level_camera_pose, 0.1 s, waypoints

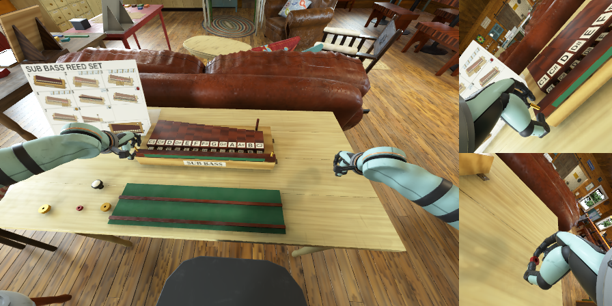R 379 499 307, 0 100 0, 27 0 96, 5, tips 15 26 90, 15 50 91, 5 37 55. L -341 455 362, 1 100 5, -5 5 -100, 17, tips 14 -19 90, 15 -60 91, 5 -37 62. Base. Camera 1331, -1 79 61, 100 1 0
R595625327500600500527500596005t500500500i500500500m500500500 L415614341501600505495505400017t500500500i500500500m500500500 B500500500

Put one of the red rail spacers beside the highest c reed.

R584612328500600500527500596000t501504499i501496498 L415614341501600505495505400018i500501500m501500501
